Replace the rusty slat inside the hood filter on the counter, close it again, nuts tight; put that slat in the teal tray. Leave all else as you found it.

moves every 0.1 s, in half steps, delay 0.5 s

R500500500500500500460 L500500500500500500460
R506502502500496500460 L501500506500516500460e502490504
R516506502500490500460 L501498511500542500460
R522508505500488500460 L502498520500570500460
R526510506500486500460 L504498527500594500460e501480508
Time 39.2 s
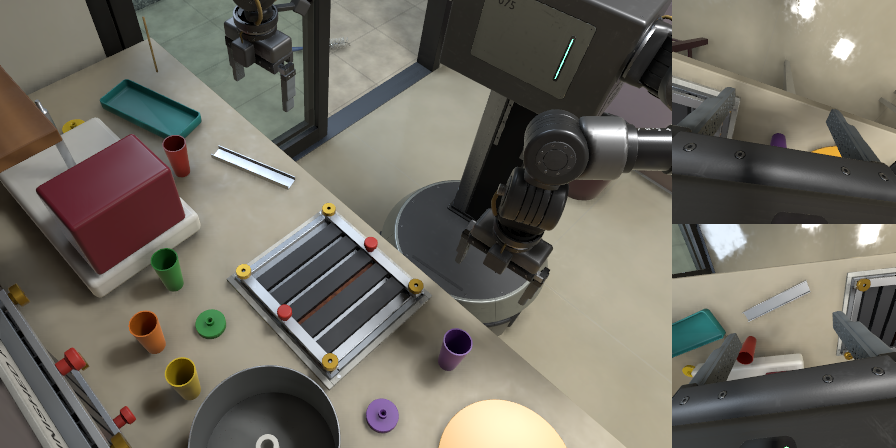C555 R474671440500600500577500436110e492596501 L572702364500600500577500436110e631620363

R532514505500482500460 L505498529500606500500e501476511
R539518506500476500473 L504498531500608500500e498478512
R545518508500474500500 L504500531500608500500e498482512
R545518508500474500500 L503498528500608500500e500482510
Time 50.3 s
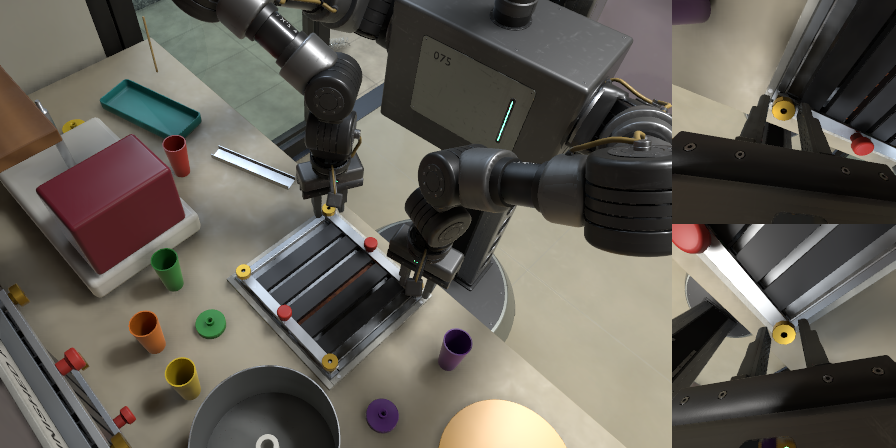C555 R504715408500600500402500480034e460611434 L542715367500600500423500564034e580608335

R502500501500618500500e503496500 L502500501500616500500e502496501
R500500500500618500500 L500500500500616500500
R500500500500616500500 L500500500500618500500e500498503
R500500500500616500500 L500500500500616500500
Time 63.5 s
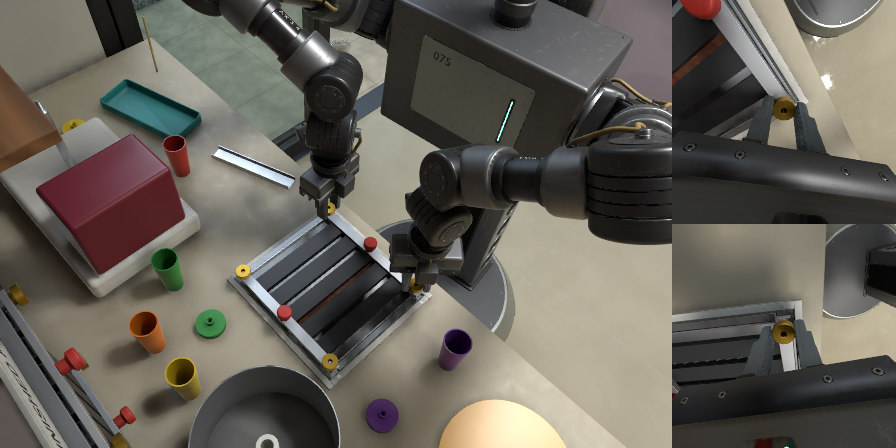C555 R504715408500600500557500582026e461609434 L542715367500600500600500507026e580606336

R500498500500384500500e502498501 L502498501500384500500e500500500
R500498500500384500500 L502498501500384500500
R500498500500382500500 L502498501500382500500e501500498
R500498500500384500500 L500498500500384500500
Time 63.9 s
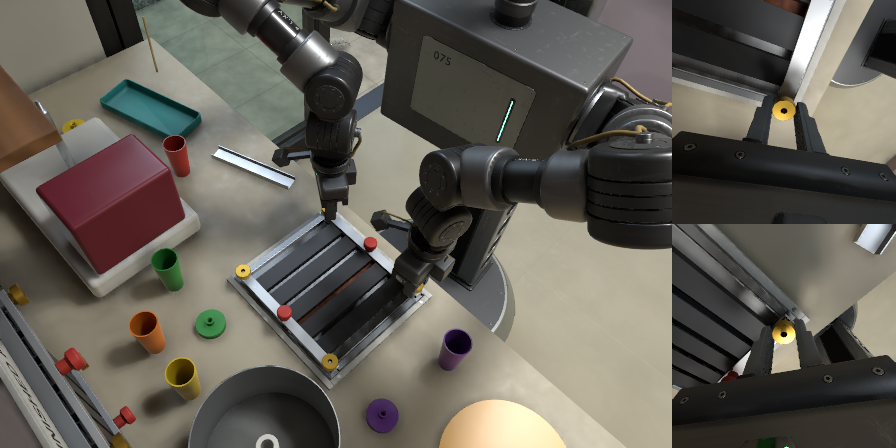C555 R504715408500600500471500596026e461609434 L542715367500600500557500582026e580607336

R500498500500382500500e500500500 L500498500500384500500e501500498
R500498500500382500500 L500498500500382500500
R500498500500384500500 L502498501500384500500e501500498
R500498500500384500500 L502498501500384500500
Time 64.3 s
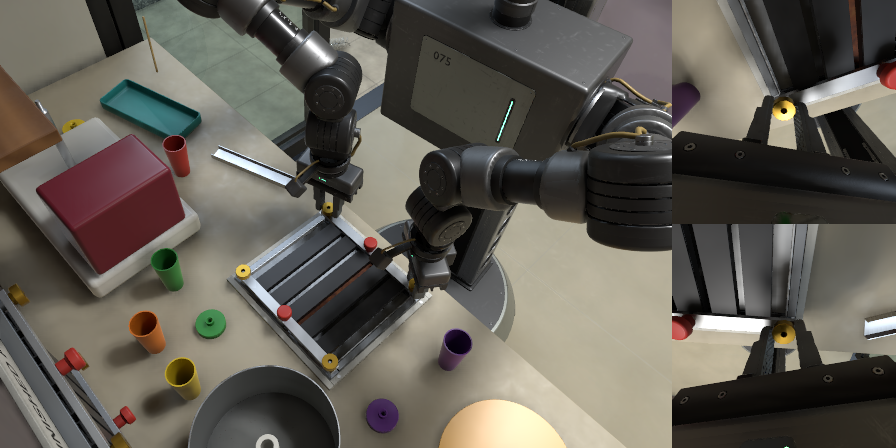C555 R504715408500600500408500540026e460610434 L542715367500600500473500596026e580607335

R500498500500384500500e502498501 L502498501500384500500e501502498
R503498500500384500500 L500498500500384500500
R503498500500382500500 L500498500500382500500e501500498
R502498501500382500500 L500498500500382500500
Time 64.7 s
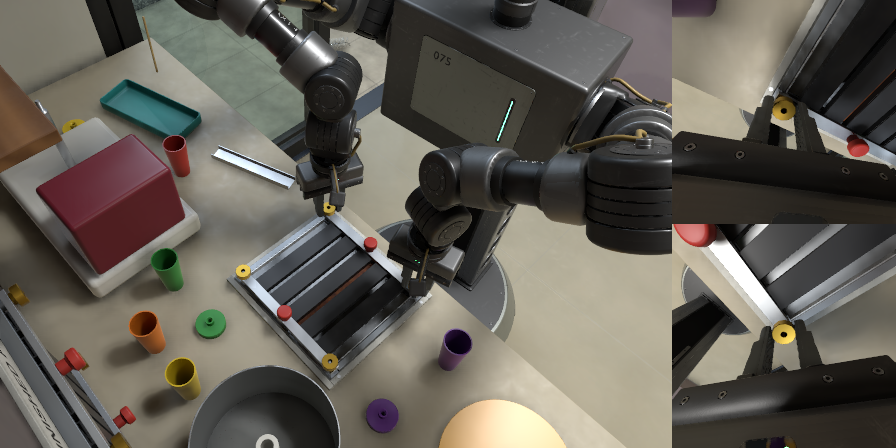C555 R504715408500600500411500454026e460611434 L542715367500600500408500540026e580608335

R500498500498382499500e498500503 L500498500500382500500e501500498
R500498500501382498500 L500498500500382500500
R500498500500384500500 L500498500500384500500
R502498501500398500510e499500502 L502498501500398500510e503500500
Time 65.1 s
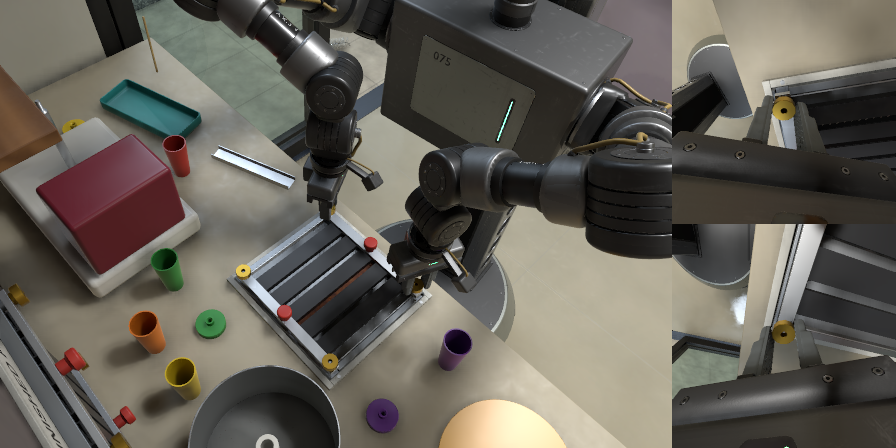C555 R504715408500600500479500402026e460611434 L542715367500600500410500455026e580609334

R502498501500480500508 L502498501500480500508
R500498503500568500500 L502498501500568500500
R499498502500608500500e502494501 L500500500500608500500e499496504
R500500500500616500500 L500502500500616500500
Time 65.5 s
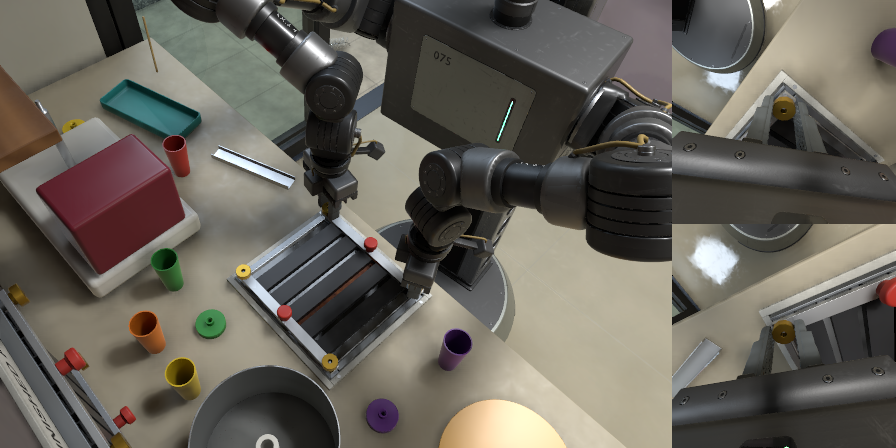C555 R504715408500600500562500422026e459612434 L542715367500600500477500403026e580609334

R500500500500620500500 L500500500500618500500
R500500500500618500500e503496500 L500500500500618500500e500496503
R500500500500616500500 L500500500500616500500
R500500500500616500500e503496500 L500498500500616500500e499494504
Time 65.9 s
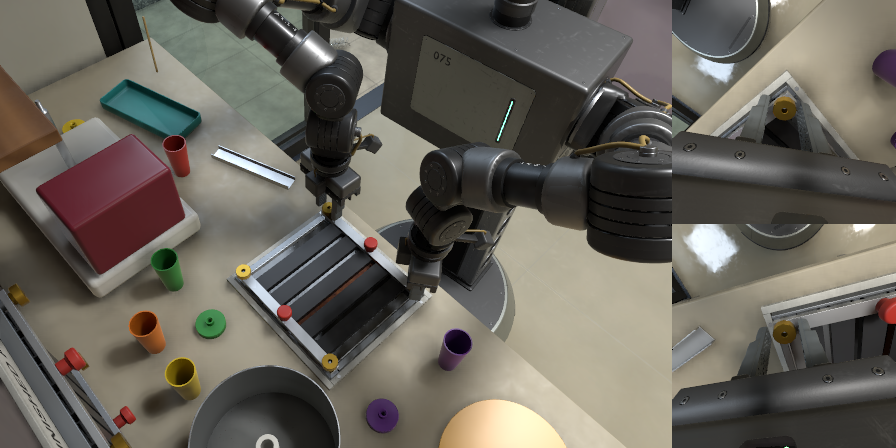C555 R504714408500600500559500419034e459612434 L542714367500600500473500404034e581609334

R500500500500618500500 L500498500500618500500
R500500500500618500500e504496501 L500500500500618500500e500496503
R500500500500616500500 L499500502500618500500
R500498500500616500500 L499500502500618500500e500494503
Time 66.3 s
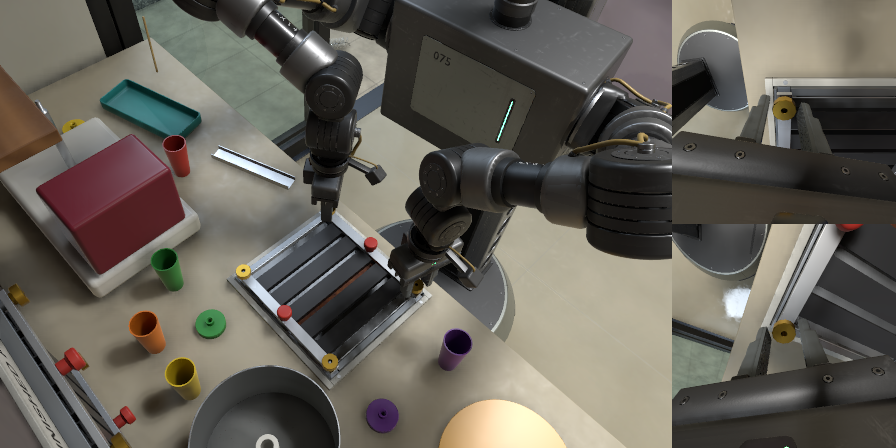C555 R504714408500600500474500403034e459611434 L542715367500600500408500460034e581609334

R502500501500616500500 L500500500502616501500
R500500500499618502500e505494497 L500500500500616500500e502494501
R500500500500616500500 L500500500500616500500
R502500501500618500500e506494499 L502500501500618500500e500494503
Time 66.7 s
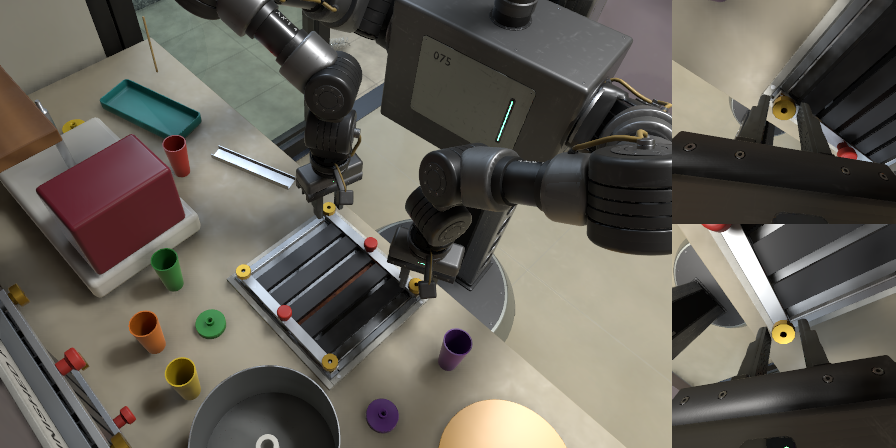C555 R504715408500600500409500459034e460611434 L542715367500600500411500545034e580608335

R502500501500616500500 L502500501500616500500
R500498500502616501500 L500498500500616500500
R500500500500616500500e503496500 L500500500500616500500e500496503
R500500500500618500500 L500500500500618500500
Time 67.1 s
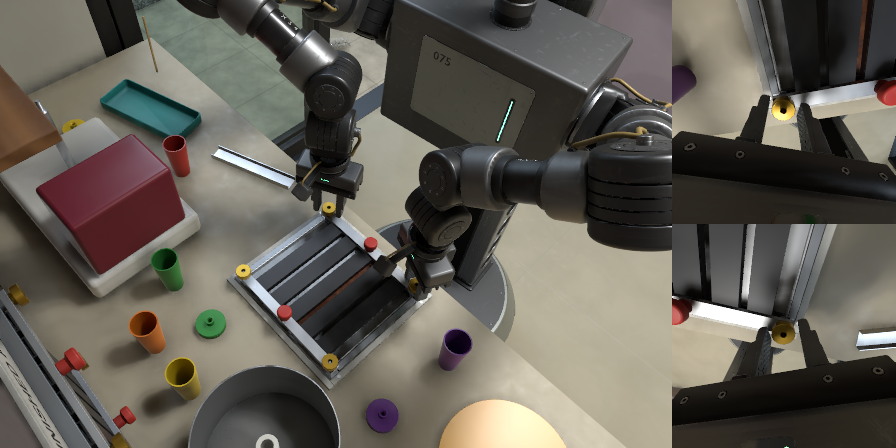C555 R504714408500600500410500544034e460610435 L542715367500600500479500598034e580607335

R500500500500616500500 L500500500500616500500e500494503
R500500500500616500500 L500498500500616500500
R500500500500618500500e503494500 L500500500500618500500
R500500500500616500500 L500500500500616500500
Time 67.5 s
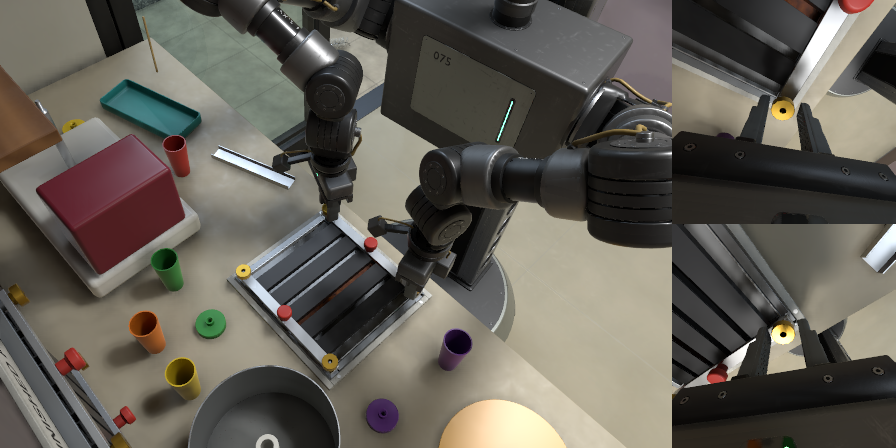C555 R504714408500600500477500597034e461609435 L542714367500600500562500578034e580607336

R500498500500616500500 L500500500500616500500e500494503
R500498500500600500484 L500500500500600500484
R500500500500518500500 L500498500500518500500
R502500501501432498500e502500501 L500500500501430498500e500500500
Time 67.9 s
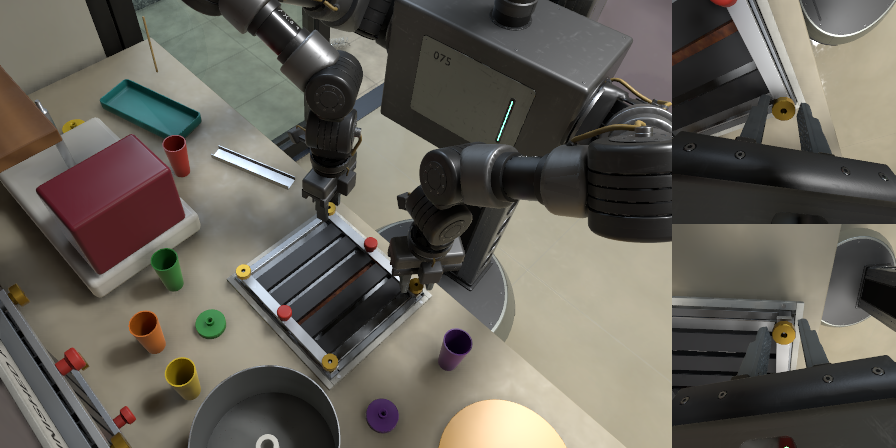C555 R504715408500600500561500579034e461609434 L542714367500600500600500502034e580606337

R500500500501392498500 L500500500500390500500
R500500500500384500500 L500500500500384500500
R500500500500384500500e500502500 L500500500500384500500e502502497
R500500500500382500500 L500500500500384500500
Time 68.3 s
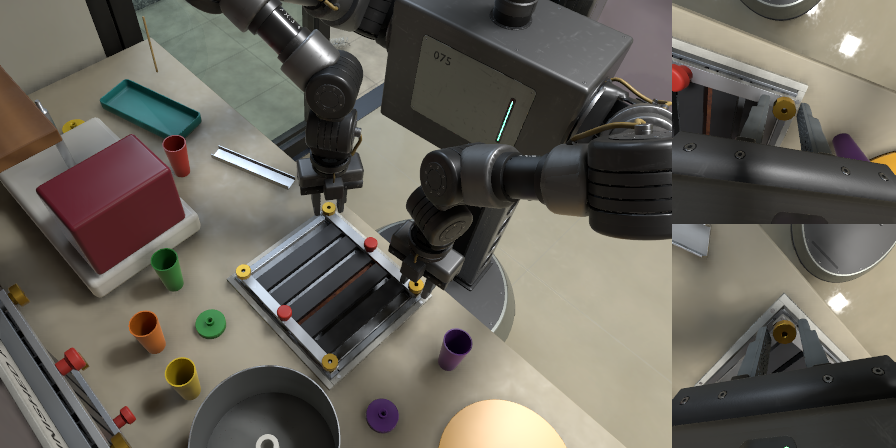C555 R504714408500600500598500518032e462608434 L542715367500600500575500434029e580605337

R500500500498382499500e499500502 L500500500500384500500
R500500500500382500500 L500500500500382500500
R500500500500382500500 L500500500500382500500e500500500
R500500500500382500500 L500500500500382500500
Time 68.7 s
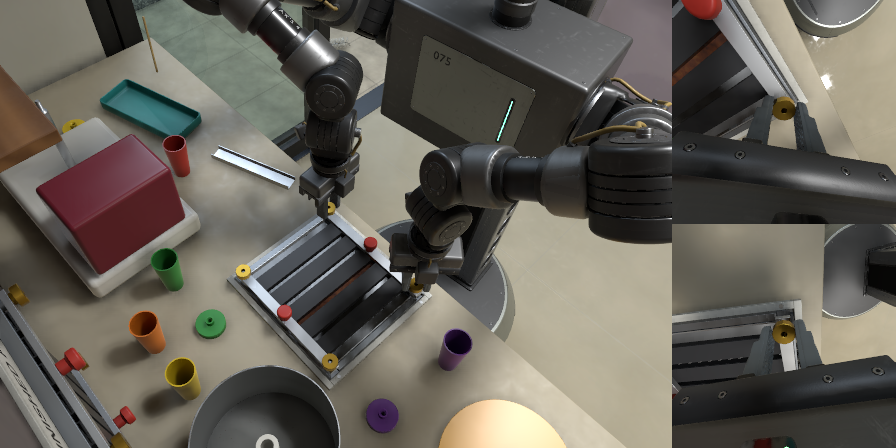C555 R504714408500600500557500582026e461609434 L542714367500600500600500508026e580606336

R500500500500384500500e498502499 L500500500500384500500
R500500500500384500500 L500500500500384500500
R500500500500384500500 L502500501500384500500e500500500
R500500500500386500500 L502500501500384500500
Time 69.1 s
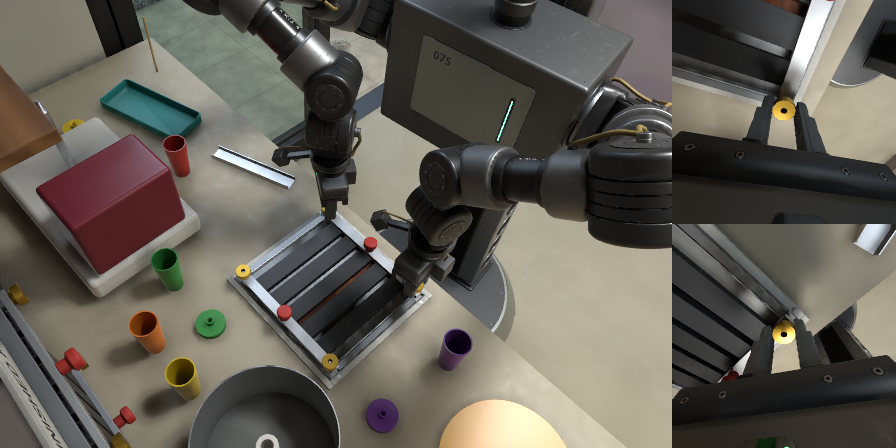C555 R504714408500600500471500596026e461609435 L542714367500600500557500582026e580607336

R500500500500384500500e500500500 L502500501500384500500
R500500500500382500500 L502500501500382500500
R500500500500382500500 L502500501500384500500e500500500
R500500500500384500500 L500500500500384500500
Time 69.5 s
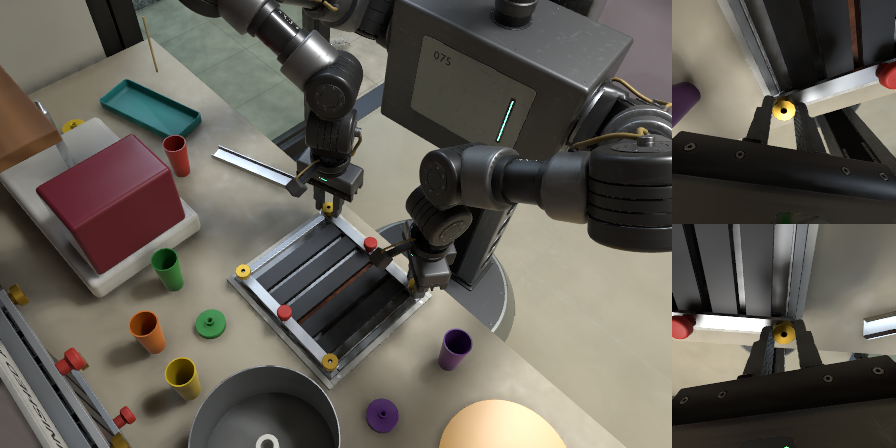C555 R504714408500600500408500539026e460610434 L542714367500600500473500596026e580607335

R500500500500382500500e500500500 L500500500500382500500e501500498
R500500500501382498500 L500500500500382500500
R500498500500382500500 L500498500500382500500
R500496500500384500500e499498502 L500496500500384500500e504498498
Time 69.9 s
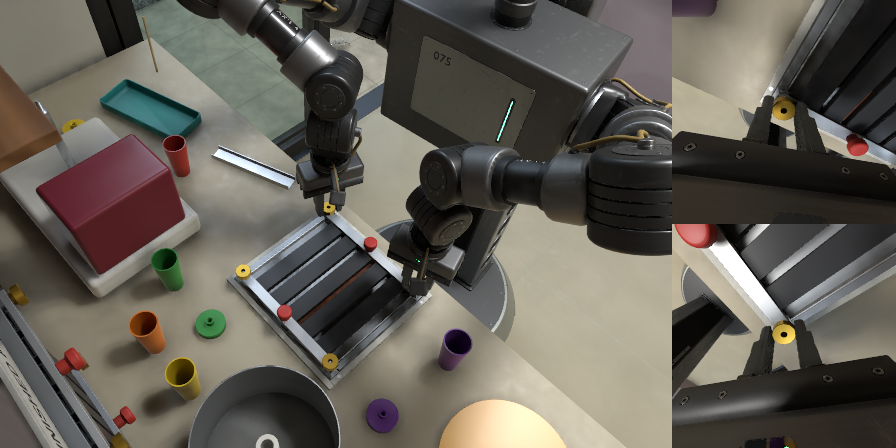C555 R504714408500600500411500454026e460610434 L542714367500600500409500541026e580608335

R500496500500384500500 L500496500500384500500
R502496501500382500500e500496503 L502494501500382500500e503498500
R502496501500384500500 L500496500500384500500
R500496500500392500500 L500496500500392500500e504498498
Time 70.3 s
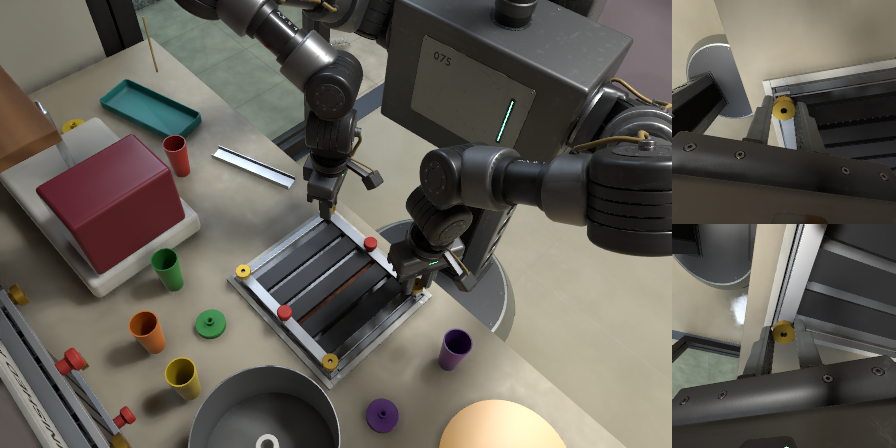C555 R504714408500600500480500402026e460611435 L542714367500600500411500455026e580608335

R500498500500432500500 L500498500500432500500
R500498500500474500500 L500498500500474500500
hold
hold
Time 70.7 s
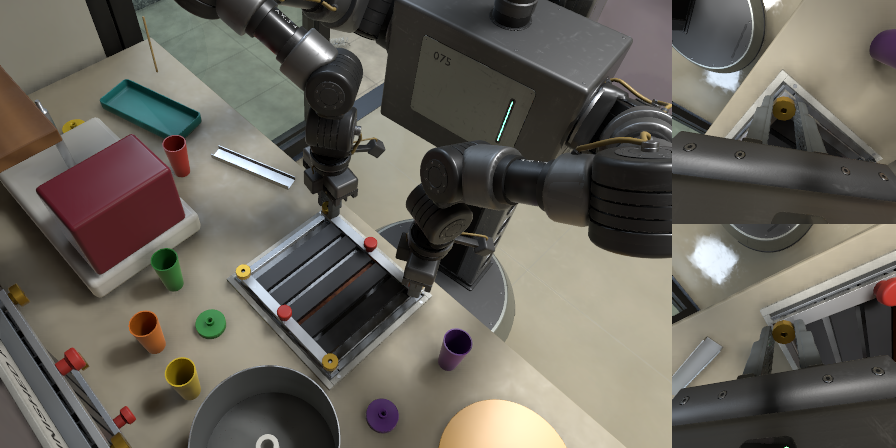C555 R504713408500600500563500422026e459611435 L542713367500600500478500402026e581608334

R496484502500516500500 L503488500500512500500
R489472504500534500500 L504476498500524500500
R481478511500562500500e492480529 L509478495500544500500
R473492515500588500500e485490529 L513488493500560500500
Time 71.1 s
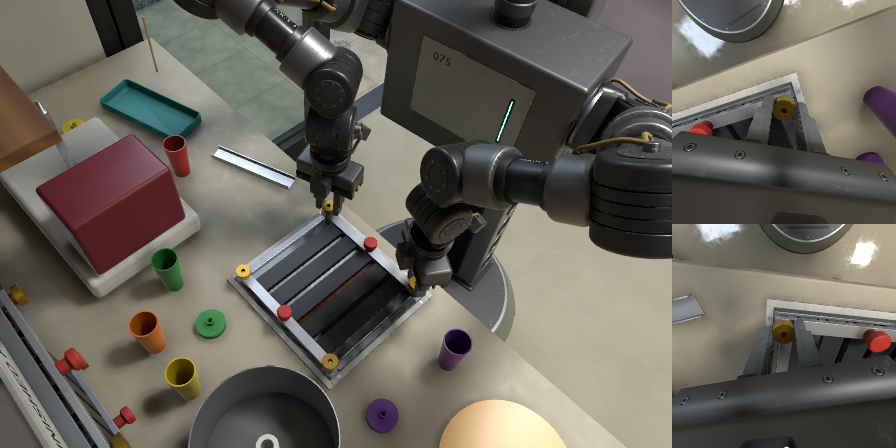C555 R504713408500600500589500454025e459611435 L542713367500600500520500402026e581608334

R469498514500600500500e479498530 L515496491500572500500
R466502514500600500500e479502530 L516500490500576500500
R468502515500600500500e482502529 L516500490500578500500
R469498516500602500500e482500532 L517498491500582500500
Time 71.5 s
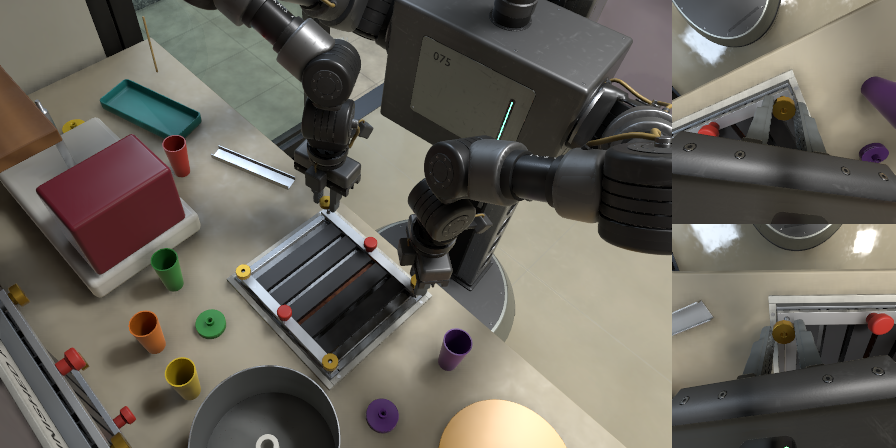C555 R502709408500600500579500439025e458609438 L543710367500600500507500400026e583606334

R469498516500602500500e484500530 L517500491500580500500
R469500514500602500500e484502530 L516500490500580500500
R467500512502602501500e482502529 L516500490500580500500
R468500515502602501500e484502530 L516500490500580500500
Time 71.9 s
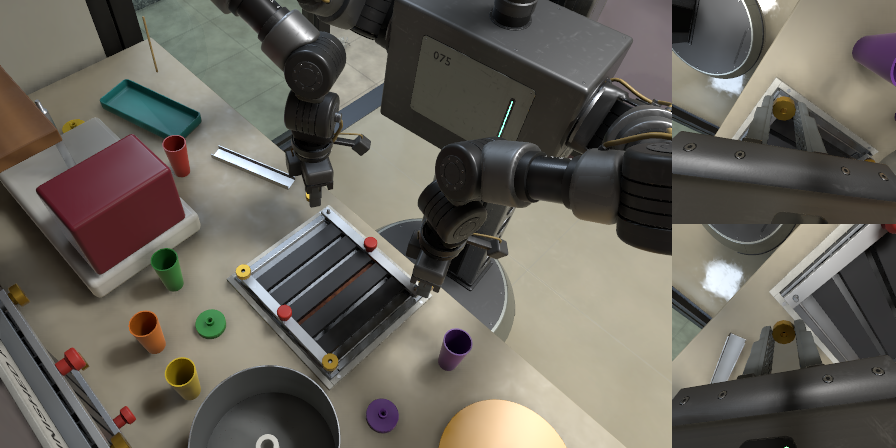C555 R495709412500600500516500401025e454608444 L546709364500600500453500411026e587605333

R470498515500602500500e485502532 L516500490500582500500
R470500515500602500500e485502532 L517498491500582500500
R469500514500602500500e486502530 L516498492499580502500
R468500515499602502500e488502531 L515502491499578502500
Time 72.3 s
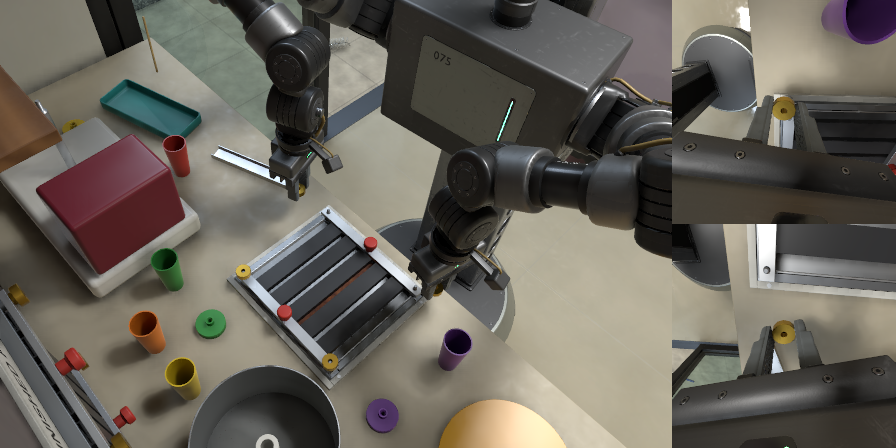C555 R488709415500600500443500418025e450608451 L550709362500600500411500454026e591605331

R468498515499602502500e487504533 L515510491500574500500
R469502514502598501500e486508527 L515520491500568500500
R473526512503588500500e483522512 L511534493500556500500
R480550510500568500500e481534498 L508544496500540500500
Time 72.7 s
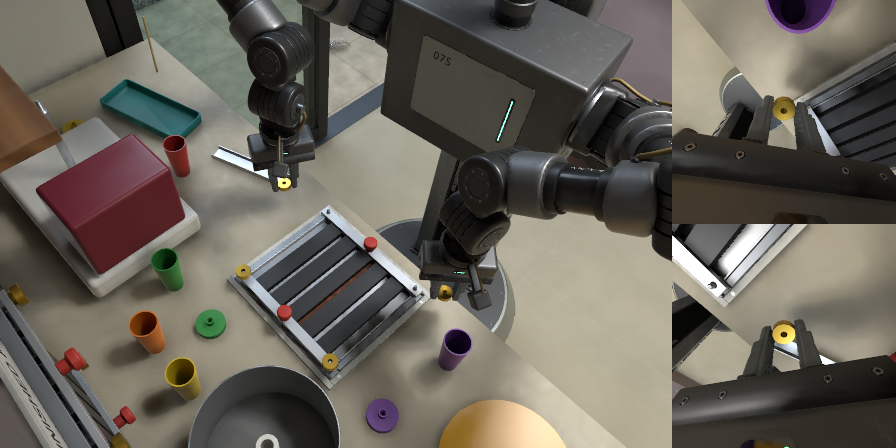C555 R482709418500600500402500481025e447609458 L553709360500600500401500513026e595605329

R488554506499540502500 L504542495500522500500
R496548502e481546485 L501536498
R500530500e483540492 L502524501
R500512500e490524500 L502510501
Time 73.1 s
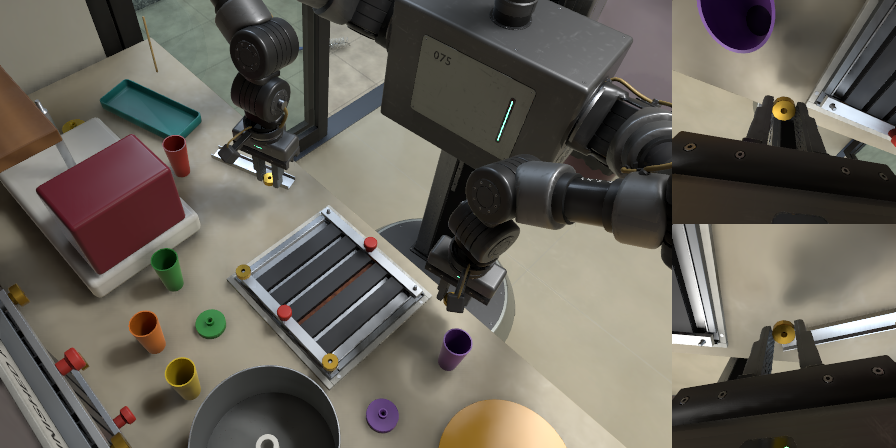C555 R475710421500600500415500553025e444610465 L556712358500600500422500562026e597607327

R502504501500500500500 L500502500
R502502501500500500511 L500502500500500500510
hold
R500502500 L500502500
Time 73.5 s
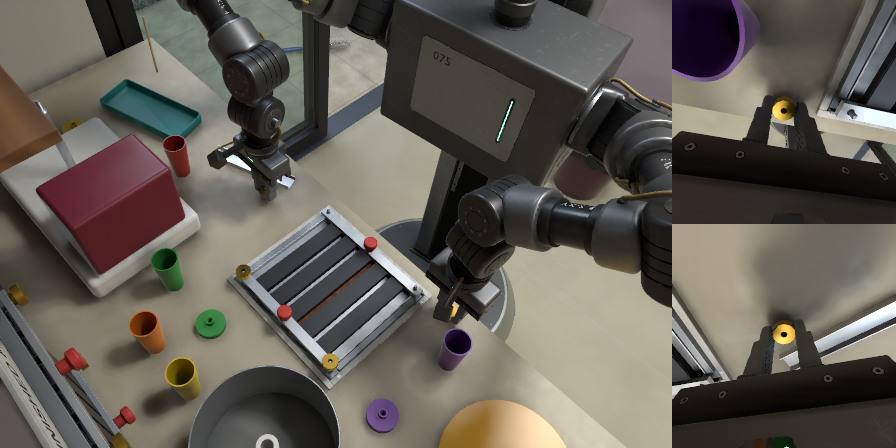C555 R472721422500600500431500573025e440619463 L557721358500600500431500573026e594615324

hold
hold
hold
hold
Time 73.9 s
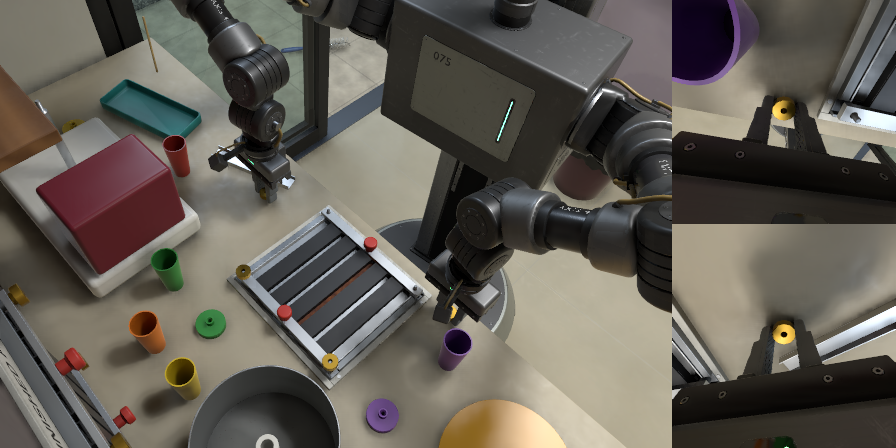C555 R472722422500600500431500573029e439622463 L557722358500600500431500573033e594616323

hold
R500476500 L500476500
R500452497500504500500 L497454500500504500500
R499436482500526500500 L481444492500522500500
R497436462500554500500 L462446480500540500500e507462521
R493460441501580498500 L442460470500558500500e488472521
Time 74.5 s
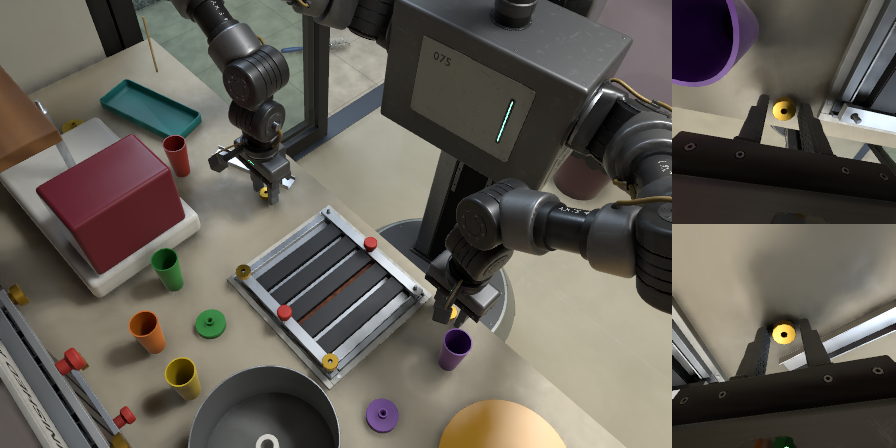C555 R472722422500600500431500573036e439622463 L557722358500600500431500573036e593616323

R490486429501598498500 L429478464500572500500
R489496423500604500500e519502444 L420488460500582500500
R491496424500606500500e521502445 L418494458500586500500
R492496423500608500500 L415494459499588502500
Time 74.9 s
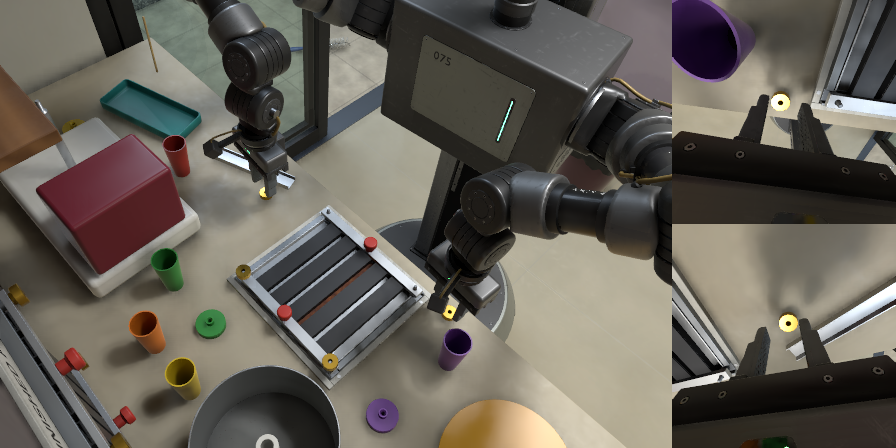C555 R472711420500600500442500582036e441616465 L554713357500600500440500580036e596611325

R493496425500606500500 L417496460499588502500
R491496424499606502500 L417496460500588500500
R491496424499606502500e525516443 L417496460500586500500
R491496427500604500500e528514445 L423494462499582502500e441518530
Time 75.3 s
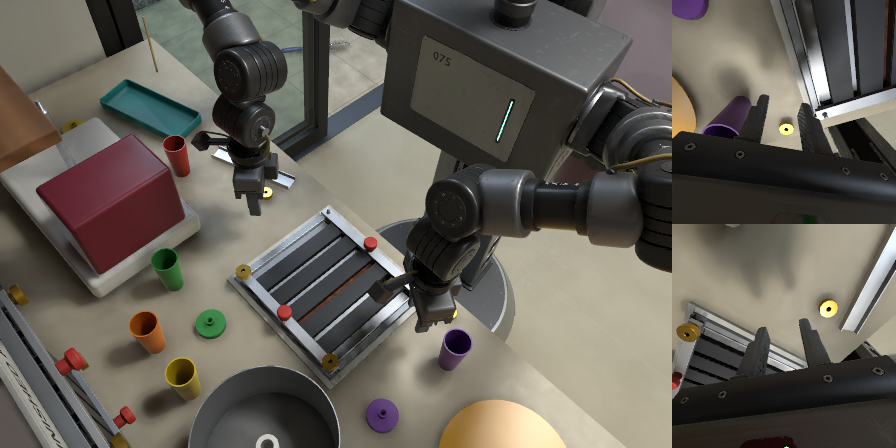C555 R470708404500600500512500599036e445614457 L538708348500600501492499600036e591607329

R492494433500596500500e528514448 L430494466499574502500e448528520
R495496448500574500500e528504461 L447498474499556502500e458524518
R496498466499548502500e523494475 L465498483499538502500e472516513
R498498483499524502500 L483498492499520502500
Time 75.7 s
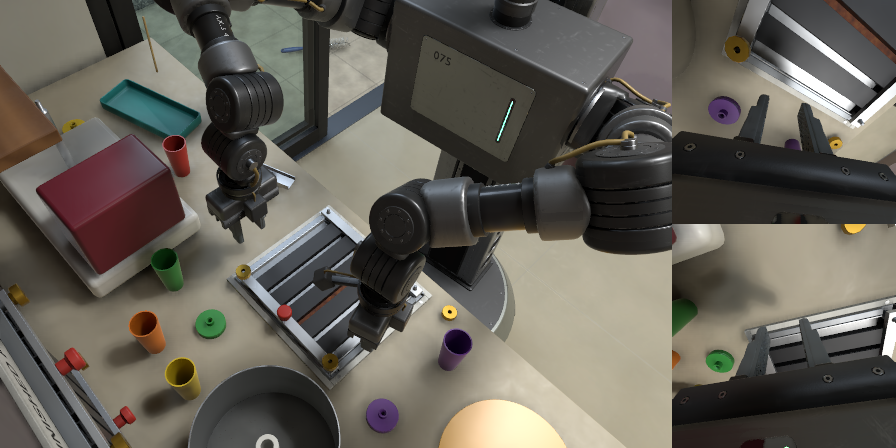C555 R468707387500600500580499560036e449617444 L520707340501600501555499584036e578609335

hold
L500500500
L500500500500500500500
hold
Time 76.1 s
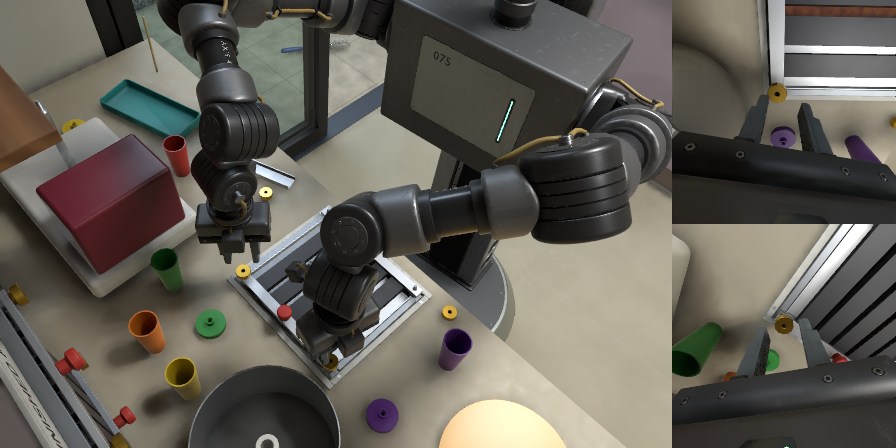C555 R467706374501600501600499500036e455619433 L506706333500600500587500549036e567613341

hold
R500514503500518500500 L502516501497518500500e500516490
R500530503500536500500 L502532501496536502500e500522487
R498538499500538500500 L500536500496540502500e499516492
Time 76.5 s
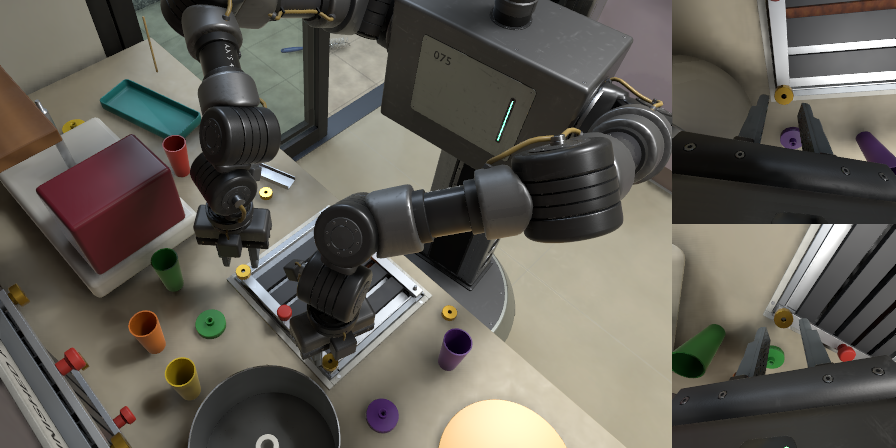C555 R467706373500600500600500494036e457619431 L505706332500600500590500544036e565614342

R498532499500532500500 L500530497496536502500
R500522500500520500500 L500522500497522500500
R502514501 L502514501
R503508500 L502508501
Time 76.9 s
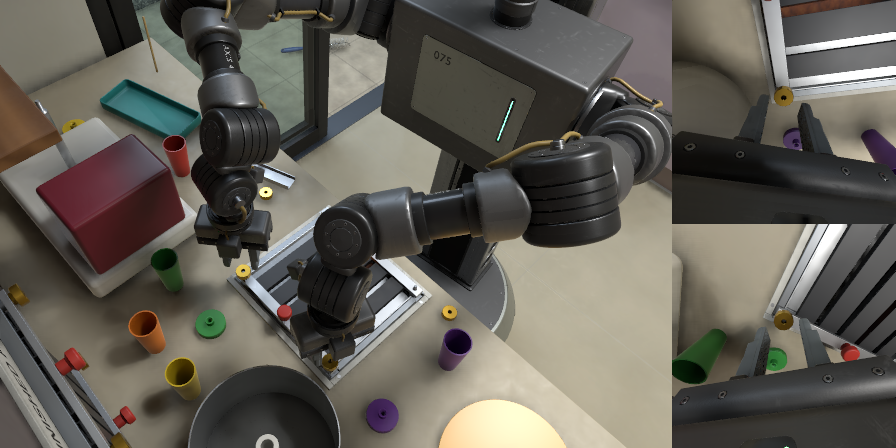C555 R467708373500600500599500485036e456620432 L505708333500600499594501535036e565616341

R501504498500498500476 L500504500500500500476
R500502500 L500502500
R502502501 L500502500
hold
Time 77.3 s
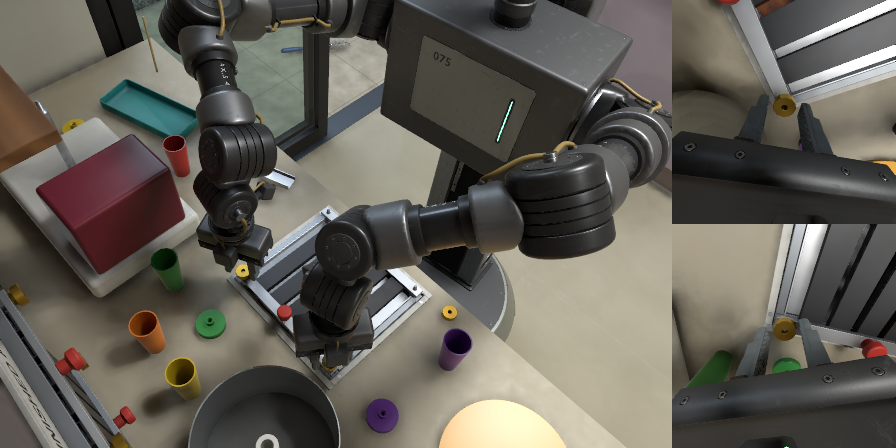C555 R466714373500600500594500465036e454625430 L505714332498600497599502514036e564618340

hold
R502502501500500500500
hold
hold
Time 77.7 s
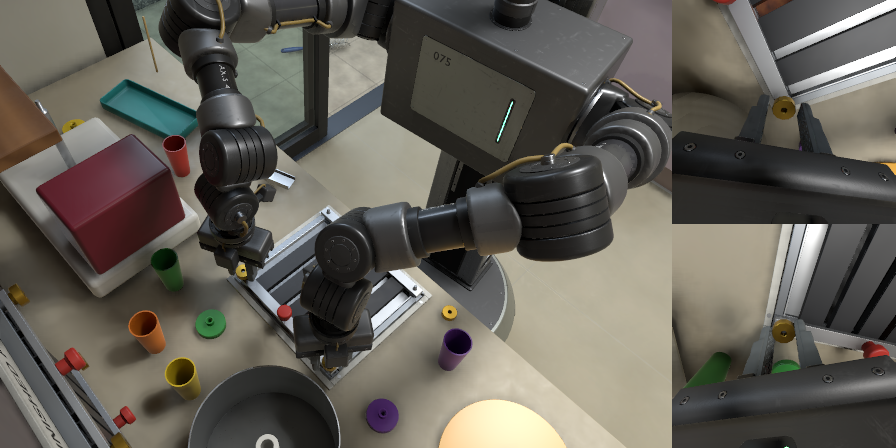C555 R467715373500600500594500466025e454626430 L505715332498600497599502514028e564619340

hold
R502502501500450500500 L500500500500450503500
R502502501500400500500e511478499 L500500500502400504500
R499502502500380500500 L500500500503380505500
R499502502500380500500 L500500500503382505500
R499502502500380500500e517476495 L500500500502380507500
R499502502499382502500 L500500500501382506500
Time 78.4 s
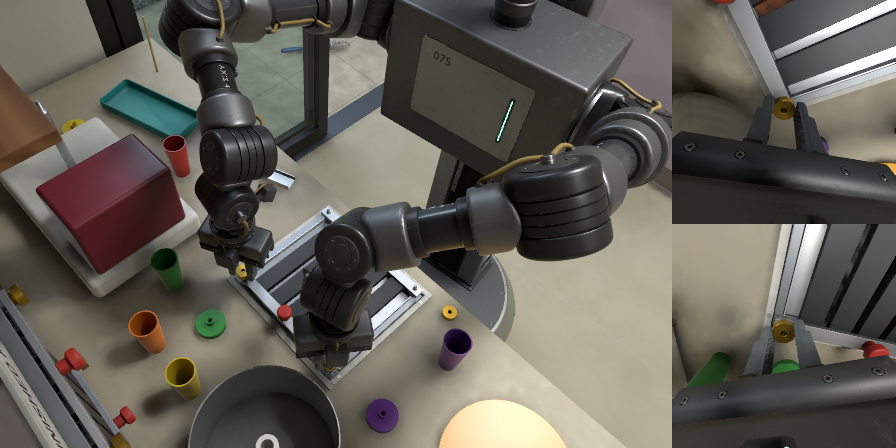C555 R467715373500600500595500469024e454626430 L505715332499600496598502518025e564619340

R499502502499380502500e507490498 L500500500502382504500e503516490
R499502502499380502500e501502498 L500500500502382504500e502508494
R497502500499382502500e501500498 L500500500502382504500e502502497
R497502500499380502500e501500498 L500500500502380504500e501500498
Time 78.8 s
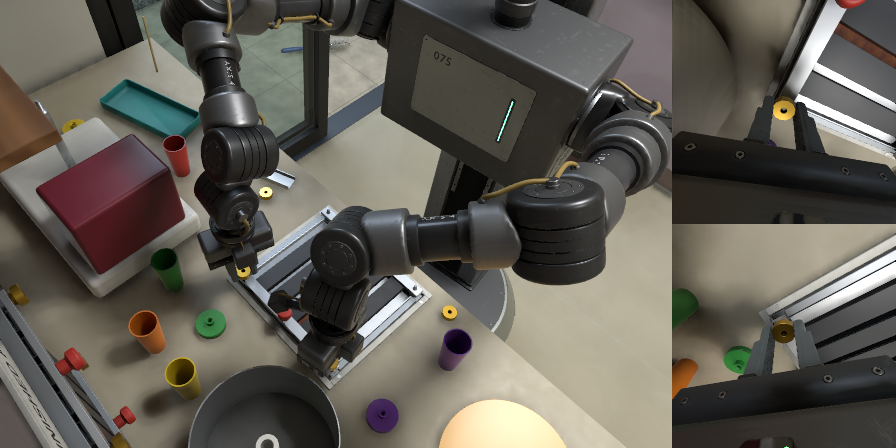C555 R467715373501600500584499554024e456622430 L505715332499600497548503588024e565625336

R497502500499380502500 L500500500502382504500e500500500
R497502500500382500500e499502502 L499500502502384504500e503500500
R498502499500382500500 L499500502503382505500e504498498
R498502499500380500500e497504500 L499500502503380505500e504498498
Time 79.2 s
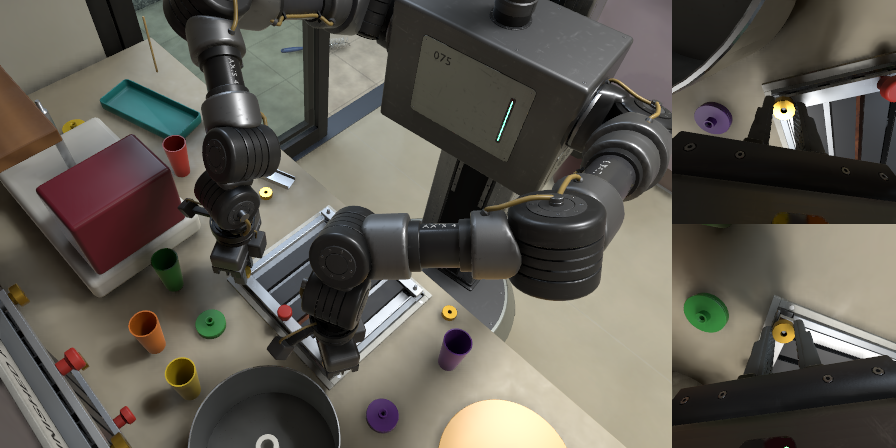C555 R467715373501600500510500599024e458619430 L505715332499600497462502592024e565628334

R498502499498380499500e493506502 L499500502502382507500e504502495
R498502499498382499500e496502502 L499500502502382507500e505504494
R498502499498380499500e497502500 L499500502502380507500e505498497
R498502499498382499500e500500500 L499500502502382507500e505500497
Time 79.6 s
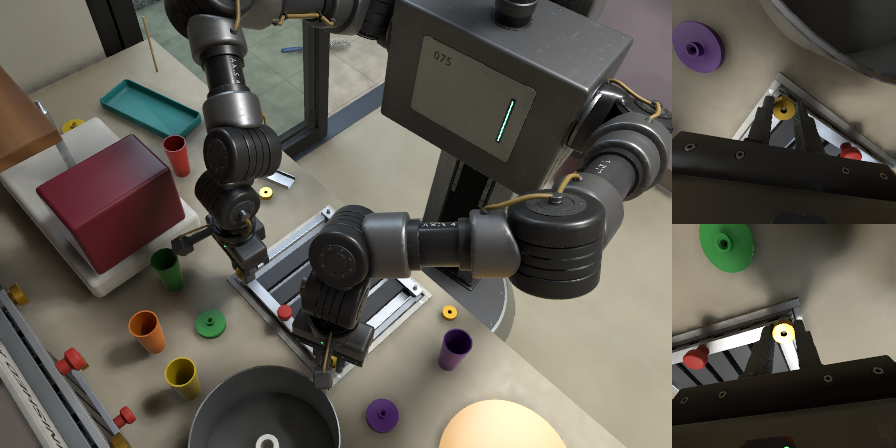C555 R467715373500600500429500570024e459618429 L505715332499600496404500528024e565628334

R498502499498380499500e497504500 L499500502502380507500e505502497
R500502500500382500500e499502502 L497500500502382507500e504498498
R500500500500380500500e498502499 L497500500501382506500e502502497
R501500498500382500500 L497500500501382506500e502502497
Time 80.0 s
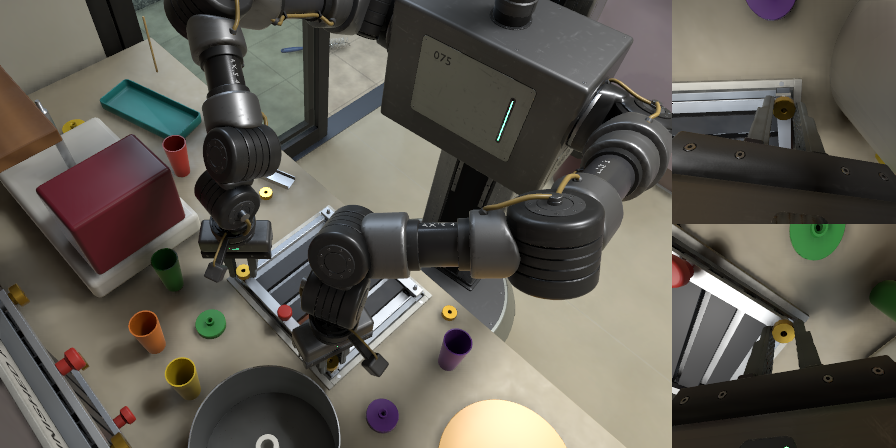C555 R467715373500600500401500488024e459618429 L505715332499600497418497443024e565628334

R501500498500382500500 L497500500501382506500
R501500498498398499510 L497500500501398506510e502512494
R500500500500478500500 L498500499500478503500
R499500502500568500500 L498500499500568500500e502478507
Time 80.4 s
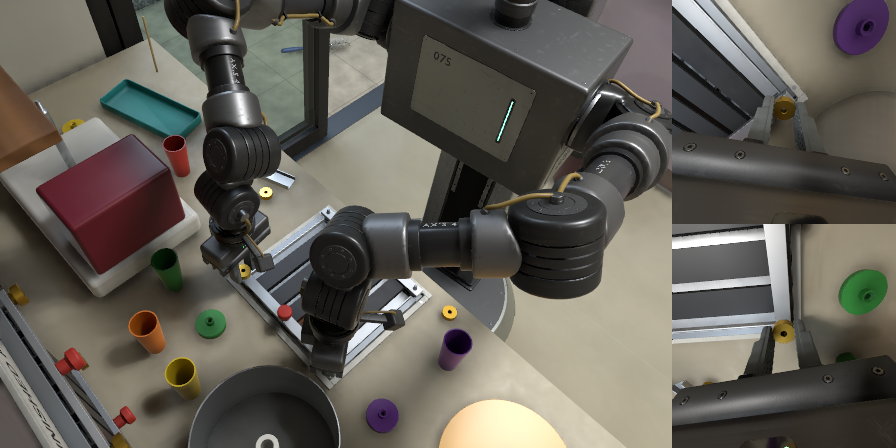C555 R467715373500600500447500415024e459618430 L505715332499600497494497400024e565628334

R499500502500610500500 L500500500500610497500
R499500502500616500500 L499498502498616496500
R500500500500616500500 L499498502497616498500e498472516
R500500500500618500500 L500500500498618496500
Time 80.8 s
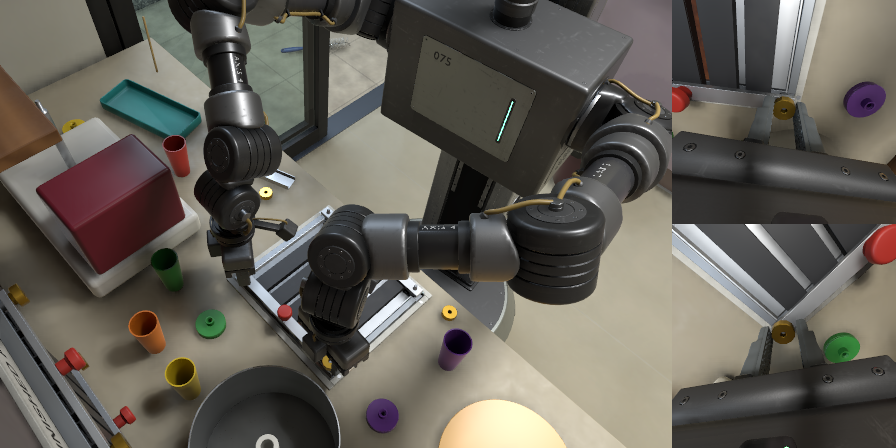C555 R467715373500600500520500402034e461616429 L505715332499600496564498423031e565630334

R500500500500616500500 L503500500498614496500
R500500500500616500500 L500500500498614496500e499486507
R500500500500616500500 L500498500498616496500e502496501
R501500498502614501500e497512498 L500500500498616496500
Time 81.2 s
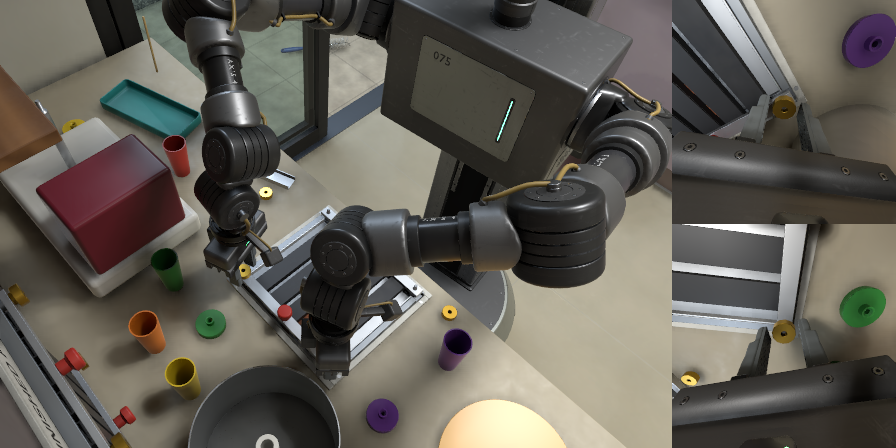C555 R467715373500600500444500417034e458620430 L505715332498600497489497401034e565625336

R503500500502618501500e502500497 L500500500498618496500e503500500
R502498501500616500500e500498500 L500498500497616498500e503506492
R500500500500616500500e499498502 L501500498500614497500e502506494
R500500500500614500500e500500500 L500500500498614496500e500500500
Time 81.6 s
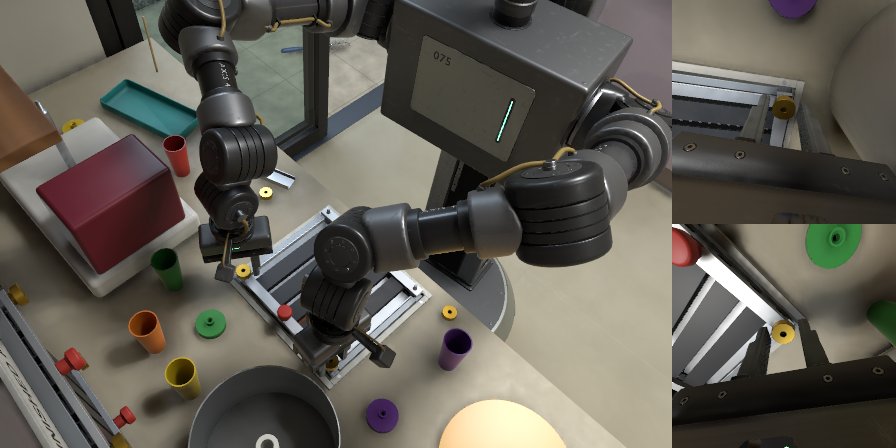C555 R467715373500600500400500491034e454625430 L505715332499600497417497445034e564620339

R500500500500616500500e503498500 L499500502498616496500e500498503
R500500500500616500500e500500500 L500500503498616496500e500500500
R500500500500616500500e501500498 L502500501497616498500e501500498
R500500500500616500500e500502500 L501500498497616498500e500498500
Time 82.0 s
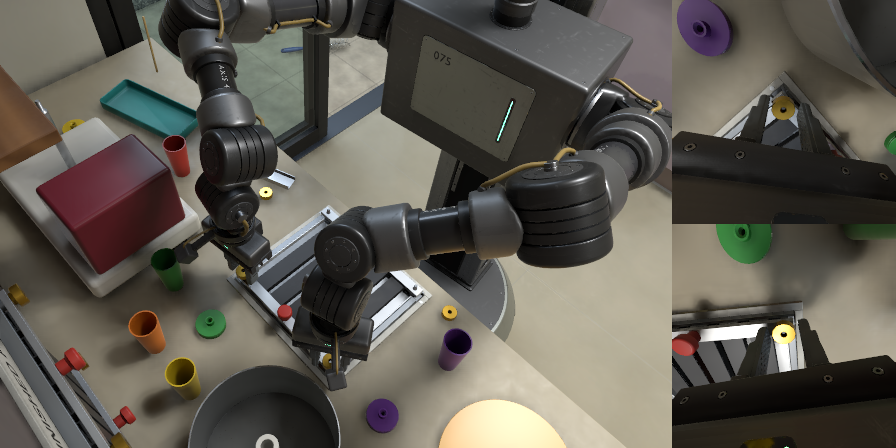C555 R467715373500600500430500572034e454627430 L505715332498600497405499530034e565620339

R502500501500616500500e500500500 L500500500498616496500e500500500
R502500501500616500500e500500500 L500500500498616496500e500500500
R500500500500618500500e501498498 L500500500498618496500e499498502
R500500500500616500500e501502498 L500500500498618496500e499498502
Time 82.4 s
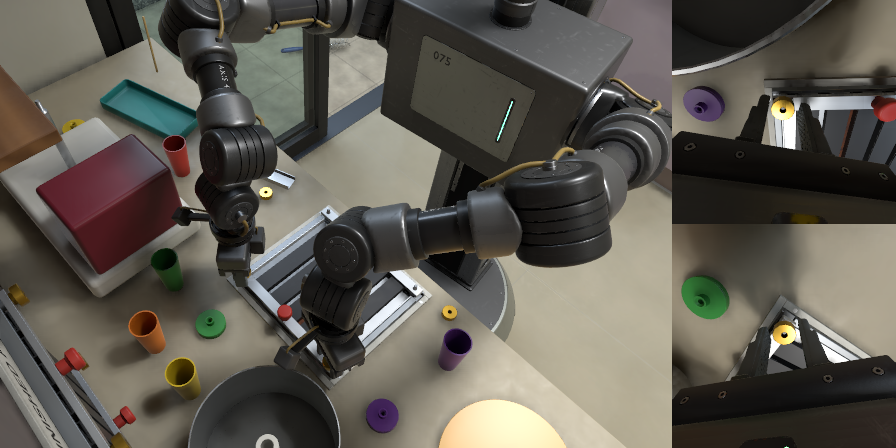C555 R467715373500600500511500599034e454627430 L505715332498600497462502592034e564620339

R500498500500614500500e500500500 L500500500498614496500e500502500
R500500500501616498500 L500500500498614496500
R500500500500618500500e500500500 L500498500498618496500
R499500502500600500484 L500498500498602496484
